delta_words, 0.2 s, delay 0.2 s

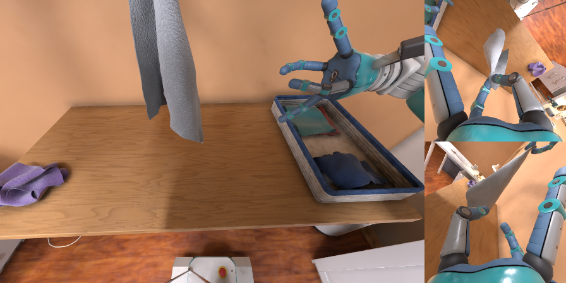R 141 124 266, -100 4 0, 0 0 100, 33, tips 0 -23 123, 98 0 106, 0 23 123, -98 0 107. L -68 -48 254, 0 100 0, 0 0 -100, 0, tips 0 0 119, 98 0 107, 0 -11 124, -99 0 106. Base. Head 0 48. Camera 355, 0 74 67, 100 0 0

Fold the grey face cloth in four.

R left 4 down 1 close 1t500500500i501500499m500500499r499500499 L away 2 ccw 8t500497499i500500500m500514493r500500500 B500500500 E500500
